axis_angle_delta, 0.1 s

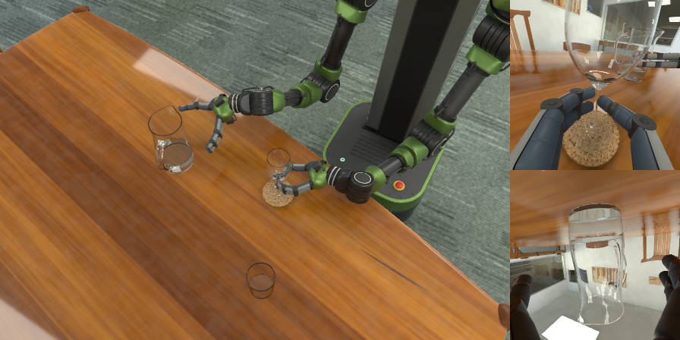R 657 -491 854, 86 -44 -26, 45 89 0, 126, tips 0 -95 133, 12 93 134, -12 93 134. L 672 -163 821, 64 -76 -13, -76 -64 4, 2, tips 0 12 145, 12 -7 146, -12 -8 146. Camera 1304 181 2092, -43 -29 -86, -51 86 -4

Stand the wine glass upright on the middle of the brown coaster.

right position: 0.0 0.0 0.0; thumb: 0.0 0.8 0.6; index: 0.0 -0.6 0.4; middle: 0.0 -0.5 0.4
left position: 0.0 0.0 0.0; gripper: 0.0; thumb: 0.0 -0.3 -0.1; index: 0.0 0.4 -0.2; middle: 0.0 0.4 -0.1
